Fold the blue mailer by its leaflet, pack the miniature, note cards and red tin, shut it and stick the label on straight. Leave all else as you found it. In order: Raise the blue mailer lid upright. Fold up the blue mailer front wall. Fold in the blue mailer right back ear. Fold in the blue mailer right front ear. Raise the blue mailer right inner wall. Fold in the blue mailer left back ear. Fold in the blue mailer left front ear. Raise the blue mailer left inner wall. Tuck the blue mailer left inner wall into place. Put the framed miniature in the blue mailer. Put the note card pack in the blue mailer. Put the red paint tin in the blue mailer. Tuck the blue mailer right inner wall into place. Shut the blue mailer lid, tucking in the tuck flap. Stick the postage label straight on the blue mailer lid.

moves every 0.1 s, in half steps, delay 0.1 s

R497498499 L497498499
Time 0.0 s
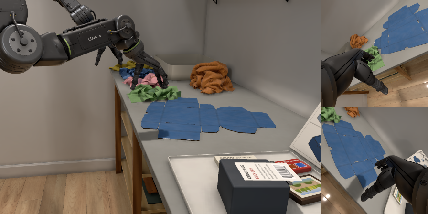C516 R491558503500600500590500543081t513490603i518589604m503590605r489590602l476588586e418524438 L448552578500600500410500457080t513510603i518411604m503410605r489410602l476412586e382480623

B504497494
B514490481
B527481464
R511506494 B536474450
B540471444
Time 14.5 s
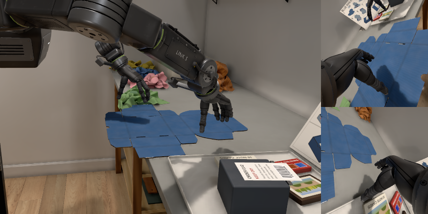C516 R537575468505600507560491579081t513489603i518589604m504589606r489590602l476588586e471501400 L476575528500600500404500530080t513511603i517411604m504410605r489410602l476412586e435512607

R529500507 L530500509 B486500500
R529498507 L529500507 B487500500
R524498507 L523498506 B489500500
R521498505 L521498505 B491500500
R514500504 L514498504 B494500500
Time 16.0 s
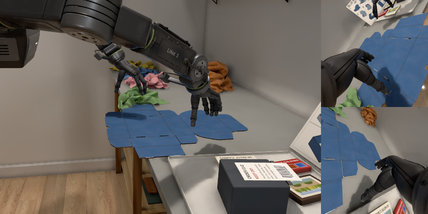C516 R526572479504600506552493585081t513489603i518589604m504589606r489590602l476588586e468499405 L470569544500600500402500520080t513511603i517411604m504410605r489410602l476412586e411506617

R405474594496472502500 L450452631500476500500e348472548
R412486598496472502500 L453458632501478502500e345484533
R417500604496472502500 L455466636501480502500e346492517
R422512608499472503500 L460474640501484502500
R424516611499472503500 L461482643502486499500
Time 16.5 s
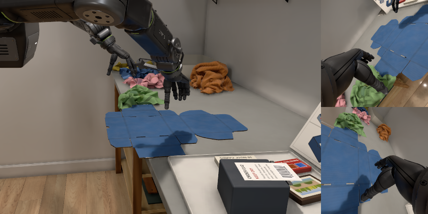C516 R507568501502600504532496595081t513489603i518589604m504589606r489590602l476588586e474494417 L460560574500600499400500503080t513511603i517411604m504410605r489410602l476412586e377503624

R425518609500472500500 L464486644502488499500
R428518602500472500500e522512588 L465488642502488499500e403508480
R449510570500480500500 L467488636501490502500e426510481
L470488621501490502500
R492500507 L478490587
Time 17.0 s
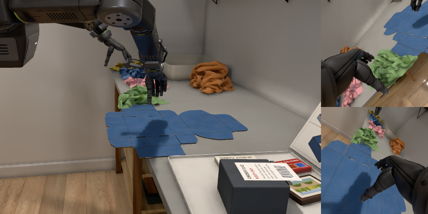C516 R493572523501600503514497599081t513489603i518589604m504589606r489590602l476588586e478496433 L453557606500600499400500495080t513511603i517411604m504410605r489410602l476412586e355504620

L487492548502496499500
L494496519
hold
hold
hold
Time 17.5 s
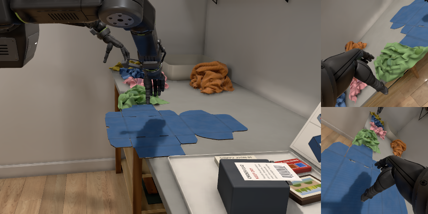C516 R492572523501600503513497599081t513489603i518589604m504589606r489590602l476588586e478496433 L451556616500600500400500492080t513511603i517411604m504410605r489410602l476412586e353504619

hold
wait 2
R500498496 L500496496
R499498494
hold
L498498496
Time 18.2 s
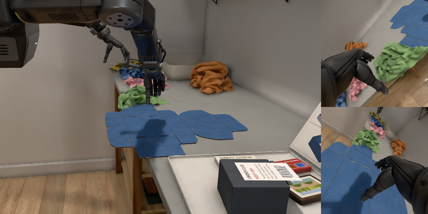C516 R492572523501600503513497599081t513489603i518589604m504589606r489590602l476588586e478496432 L451556615500600500400500492080t513511603i517411604m504410605r489410602l476412586e353504619

hold
hold
R499536498 L509518459501508502500t500497501i500502501m500504500r500503500l500502501
R499572498 L519538422501516502500t500492501i500508501m500509500r500508500l500506503
R499600498 L529552394501522502500t500489501i500512501m500513500r500512500l500508504
R501600497e501560522 L532554390499524503500t500494500i500510500m500506500r500510500
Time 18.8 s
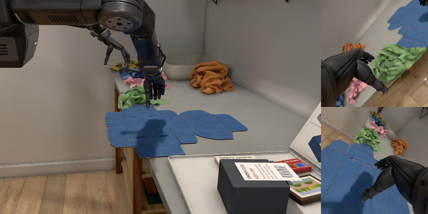C516 R492580523501600503513497599081t513489603i518589604m504589606r489590602l476588586e478502435 L453560607499600500400499498076t513505604i517417606m504417605r490415602l476416588e359504621

R498578496e500546521 L530556391498526501500t500495500i501504500m500505500r500505500l500505502
R496550497 L530560395498526501500t500497500r500503500
R496532497 L535570404500524500500t500487500i500505500m500505500
R498524496 L540574417500520500500t500497500i500501500m500501500r500501500
R499516498 L530568445499514498500t500489500i500506500m500503500
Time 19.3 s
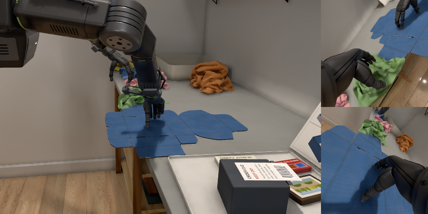C516 R492594523501600503513497599081t513489603i518589604m504589606r489590602l476588586e478510438 L461575585498600501401498517056t513494605i518426606m504425605r490424602l476422590e380505624

L514558472t500504500i500498500m500499500l501502501e553514497
L502550492
Rm499501500 L500546500l501501501
L500538500l500499500
Rt500502501 L500530500
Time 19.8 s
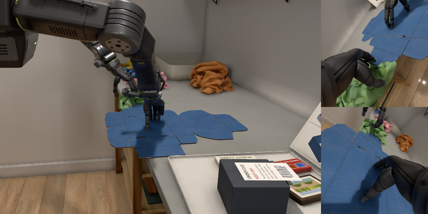C516 R493595523501600504513496599081t513488603i518589604m504589605r489590602l476588586e478510438 L463587579499600500402499521059t513496605i518425606m504424605r490424602l477424591e388508623

L499526498t500501500
Rm498502501 L500522500
Rt500503501 L499516498
hold
hold
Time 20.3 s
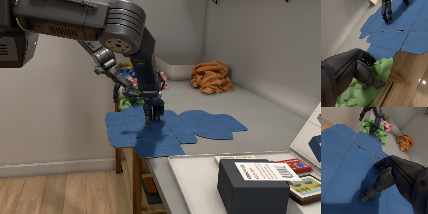C516 R492595523501600504513496599081t513489603i518589604m504589605r489590602l476588586e478510438 L463593579499600500402499521060t513497605i518424605m504424605r490424602l477422591e389510623

Rt500503501m498502500
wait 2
Rm498502500
L503500501
Rt500504501m499502500
Rm499502500
L500500500
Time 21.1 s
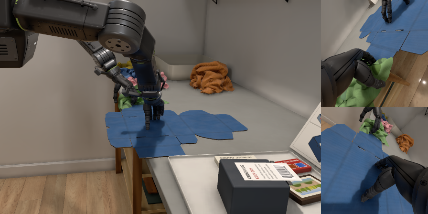C516 R492595523501600504513496599081t512489603i518589604m503590605r489590602l476588586e478510438 L464593580499600500402499521060t513497605i518424605m504424605r490424602l477422591e390510623

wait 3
Lt500496500i500504500m500505500r500505500l500504501
Rt501505502m499502501
Lt500496500i500504500m500505500r500505500l500505501
Lt500496500i500504500m500505500r500505500l500505500
Lt500496500i500504500m500505500r500505500
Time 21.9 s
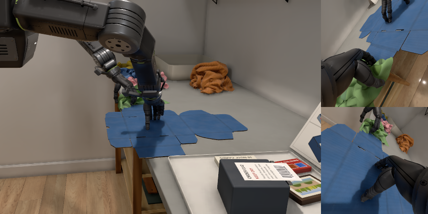C516 R492594523501600504513496599081t513489603i518589604m503590606r489590602l476588586e478510438 L464593580499600500402499521052t513493605i518428605m504429605r489429602l477428592e389510623

Lt500496500i500505500m500505500r500505500l500504500
Lt500496500i500505500m499505500r500505500l500504500
Lt500496500i500505500m499505500r500505500l500505500
Rm499502500 Lt500496500i500505500m500505500r500505500
Lt500496500i500506500m500505500r500505500l500504500
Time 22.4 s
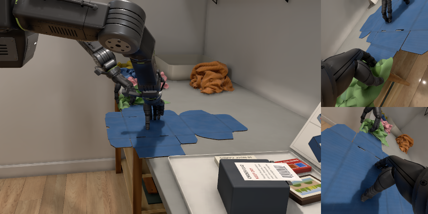C516 R492594523501600504513496599081t513489603i518589604m503590606r489590602l476588586e478510438 L464593580499600500402499521039t513487605i518435606m503436605r489436602l477435592e389510623

Lt500496500m500505500r500505500l500504500
Lt500495500i500506500m500505500r500505500l500504500
Rm499501499 Lt500495500i500507500m500505500r500505500l500505500
Rt500504501 Lt500495500m500506500r501505500l500505500
Lt500495499i500508499m500506499r501505500l500505500
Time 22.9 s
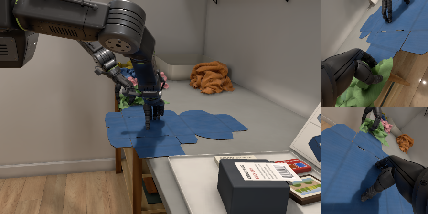C516 R493595523501600504513496599081t513489603i518589604m503590605r489590602l476588586e478510438 L464593580499600500402499521028t513481605i518439606m503441606r489444602l477441592e389510623

Rt500505501 Lt500495500i500509499m500506499r500505500l500505500
Lt500495500i500505499m500507499r500504500l500505500
Rm499500501 L497500499501500502500r500504500l500505500
Lt500495500m500505500r500504500l500505500
Rt500506502 Lt500495500m500506500r500504500l500506500
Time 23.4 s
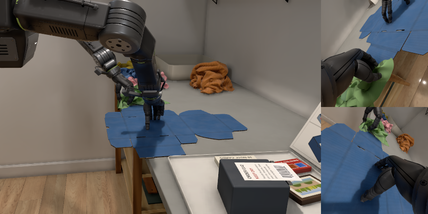C516 R492595523501600503513497599081t513489603i518589604m503591605r489590602l476588586e478510438 L464593580499600500402499521018t513475605i518442606m503447606r489451602l477449592e390510623

Rt500507502 Lt499494499m500507499r500505500l500506500
Lt499494500m500506499r500505500l500506500
Rt500508502m498499501 Lt500494499m500502498r500505500l500506500
Lt500494500m500500499r500505500l500505500
Rt500508502 Lt500494499r500505500
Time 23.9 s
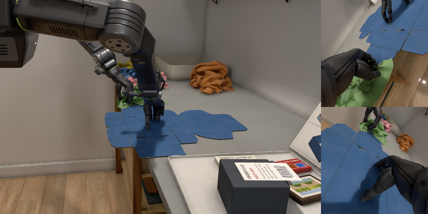C516 R492595523501600503513497599081t513489603i518589604m503591605r489590602l476588586e478510438 L464592580498600500402498521009t513469605i518442606m503452605r489458602l476458592e390510623

Rt500509502m499498501 Lt500494500
Lt500493500
Rt500508502 Lt500493499
Rt500507501m499497501 Lt501493498i500504499m500501500r500492500l500496500
Rt500506501 Lt501487496i499509498m500505499r500494500l500494500
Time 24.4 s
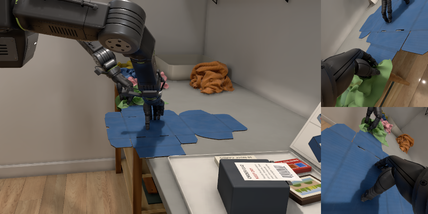C516 R492595523501600503513497599081t513489603i518589604m503591605r489590602l476588586e478510438 L463593580498600500402498521006t512465606i518442606m503450606r489461603l477460592e390510623

Lt502482493i499512497m500507498
Rt500504500 Lt502482493
Rm499496501
hold
Rt500505501m499495501
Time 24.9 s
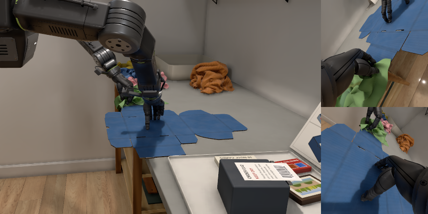C516 R492595523501600503513497599081t513489602i518589604m503591605r489590602l476588586e478510438 L464593580498600500402498521001t513461605i517445605m503451606r489456603l477454592e390510623

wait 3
Rm500495501
hold
hold
Rm499494501
hold
Rt499506501
L500494500500498500500
L502484504500496500500
L501474506500492500500
Rm500493501 L501466506500492500500
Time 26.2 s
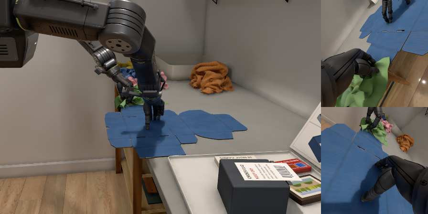C516 R492595523501600503513497599081t513489602i518589604m503591605r489590602l476588586e478510438 L464591580498600500402498520000t513461604i517447605m503451606r489455603l477454592e389509623

L514470509500488500500
L535478515500482500500
L552486520500476500500
L557488522500474500500
Rt500504501 L548490517502480499500
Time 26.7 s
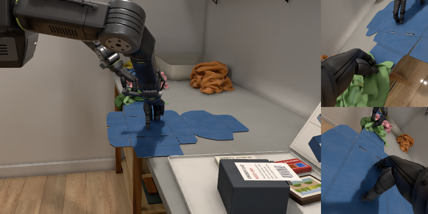C516 R493594523501600503513497599081t512491603i518589604m502587605r489590602l476588586e478510438 L470586584498600500400498507000t513461605i517447605m503451606r489455603l477454592e392509623

Rm501497501 L531494511502486499500
Rt501503501 L515496503
Rm502499501 L505498502
hold
Rt502502501m502500501
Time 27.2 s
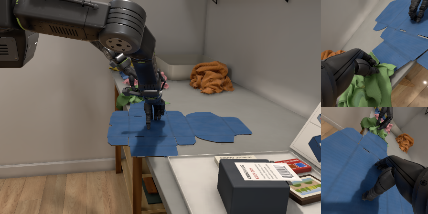C516 R493594523501600503514497599081t512493603i518589604m503587606r489590602l476588586e478510438 L475585586498600500400498499000t513462605i517447605m503451606r489455603l477454592e395509622

Rm502500501
Rm502501501
Rm503501500
Rt503502500m503502500
Rt503501500
hold
Rm501502500
Rt504501501
Rm500502500
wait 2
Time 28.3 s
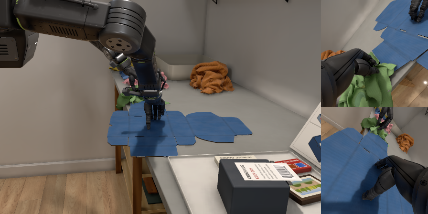C516 R493594523501600503513497599081t511493603i518589604m504589606r489590602l476588586e478510438 L475585586498600500400498499000t513462605i517447605m503451606r489455603l477454592e395509622

Rt505501500
Rm500502499
Rt506501500
Rm499502499
Rm499500500
Rt507501501m499499501 L501498497
hold
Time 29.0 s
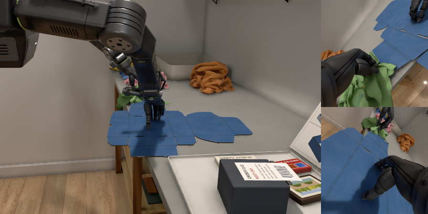C516 R493594523501600502513498599081t512492603i518589604m503591605r489590602l476588586e478510438 L475585586498600500400498499000t513461605i517447605m503451606r489455603l477454592e395509622

Rt507501501
Rm500499500 L496500497
L492502498
Rt507501500 L488502499
Rm499499500 L486504499
L486504499500502500500
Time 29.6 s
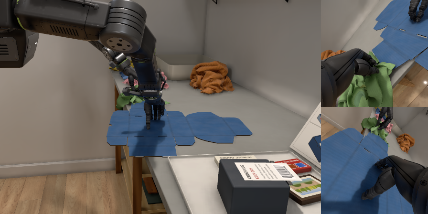C516 R493594523501600502513498599081t513492603i518589604m504590605r489590602l476588586e478510438 L474586586498600500400498499000t513461605i517447605m503451606r489455603l477454592e394509623

Rt507501500m499498501 L486504499
L486504499
Rm500498501 L486504499
L486504499500502500500
L486504499
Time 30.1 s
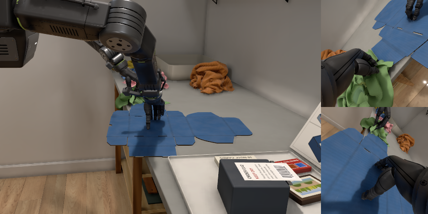C516 R493594523501600503513497599081t513492603i518589604m503590605r489590602l476588586e478510438 L471587586498600500400498500000t513461605i517447605m503452606r489455603l477454592e391509623

L486504499
L487504498
L487504498500502500500
Rm500498500 L486504499
L486504499
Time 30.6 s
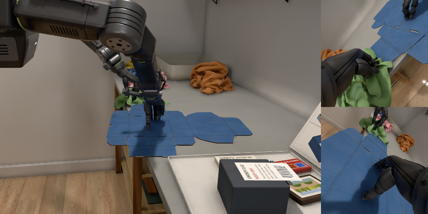C516 R493594523501600503513497599081t513492603i518589604m503590605r489590602l476588586e478510438 L468588586498600500400498502000t513461605i517447605m503452606r489455603l477454592e389509623

L487504500
L488502502
Rm500497501 L488502502
L487502505
Rt507501500 L487502505
